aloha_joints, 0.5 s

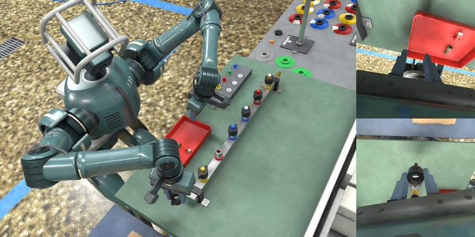R joints 134 32 -123 84 -54 88 -64, 494 -197 155, 0 0 -100, -97 -25 0, 31. L joints 132 35 -120 110 -43 86 -119, 339 141 98, -31 0 -95, 2 -100 0, 34. Torso joints 246. Base. Camera 828 -512 986, -44 50 -74, 82 56 -11
[2.312, 0.617, -2.093, 1.924, -0.747, 1.502, -2.080, 0.31, 2.330, 0.558, -2.153, 1.463, -0.938, 1.540, -1.124, 0.28, 0.246, 0.000, 0.000, 0.000]

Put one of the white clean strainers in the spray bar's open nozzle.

[2.441, 1.004, -2.223, 2.023, -1.010, 1.615, -2.279, 0.31, 2.331, 0.557, -2.153, 1.462, -0.938, 1.541, -1.123, 0.00, 0.246, 0.000, 0.000, 0.000]
